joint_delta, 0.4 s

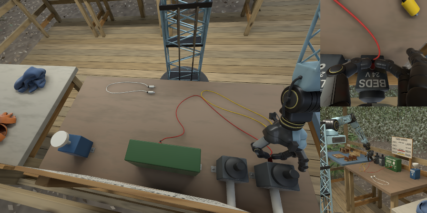R joints -42 77 -19 78 35 7 -81, 812 377 51, 41 2 -91, 3 100 4, 6, tips 0 -17 159, 30 95 176, 0 12 161, -30 95 176. Torso joints 812. Camera 967 37 698, -48 -17 -86, -13 98 -13

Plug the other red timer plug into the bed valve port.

R500500501501500497501502t500499500i500500500m500501500r500500500
